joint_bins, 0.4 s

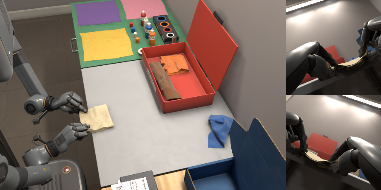R joints -10 31 -66 67 -127 -76 166, 300 -74 11, 83 34 -44, 47 -2 88, 0, tips 16 37 124, 24 52 125, 6 45 64, -13 42 57. L joints -7 28 -67 65 -130 -72 166, 304 27 11, 80 -41 -45, -48 2 -88, 0, tips 15 -38 124, 24 -52 125, 6 -45 64, -14 -42 56. Torso joints 791. Base. Camera 300 -844 971, 20 67 -72, 96 -28 1

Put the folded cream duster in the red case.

116 157 135 190 148 166 105 0 128 128 128 128 128 128 128 128 128 128 128 128 115 156 138 191 147 169 106 1 128 128 128 128 128 128 128 128 128 128 127 128 128 128 128 128
